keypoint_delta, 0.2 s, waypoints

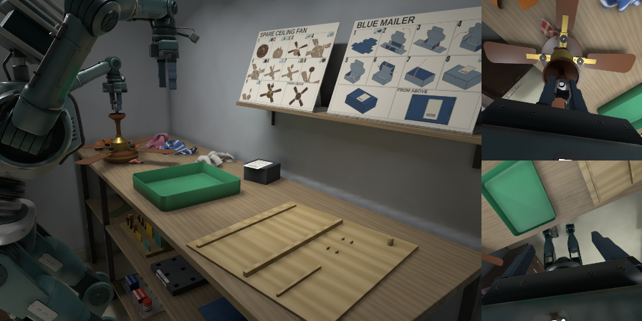R -217 54 1040, 0 100 0, 43 0 -90, 110. L -608 201 1700, 0 100 0, 93 0 -37, 25. Base. Camera 477, 0 26 96, 100 -1 0

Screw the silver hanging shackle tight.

R500500499 L500500499510500496489500504 B500500500
